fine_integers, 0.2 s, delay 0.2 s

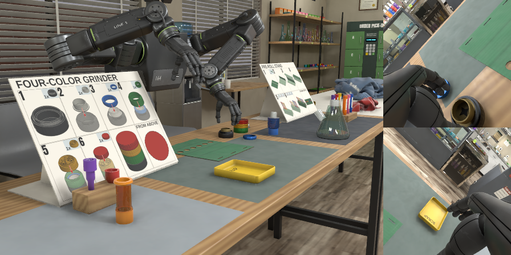R 456 -340 248, 0 0 -100, 100 0 0, 81, tips 13 -10 103, 18 89 104, 3 89 105, -11 90 102, -24 88 86. L 375 31 61, 0 0 -100, -99 14 0, 58, tips 12 -4 104, 17 -75 105, 3 -75 106, -11 -74 102, -23 -77 91. Base. Camera 1130 -1302 319, -56 81 -18, 83 56 0
45599,-34003,24772,-22200,-22198,3,8060,1254,-1029,10331,1775,8899,10427,330,8948,10526,-1055,8990,10218,-2367,8784,8576,37537,3102,6088,-20643,23677,-19,5818,1226,-385,10448,1747,-7459,10547,306,-7468,10554,-1104,-7436,10185,-2290,-7674,9109,0,0,0

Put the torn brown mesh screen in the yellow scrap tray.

45633,-34005,24749,-22198,-22198,11,8060,1253,-1026,10332,1776,8898,10428,330,8947,10526,-1056,8989,10218,-2367,8783,8577,37283,2855,3741,-20665,23674,-11,3035,1232,-1867,10454,1745,-6036,10552,308,-5861,10562,-1054,-5866,10191,-2275,-6127,9153,4,-1,0
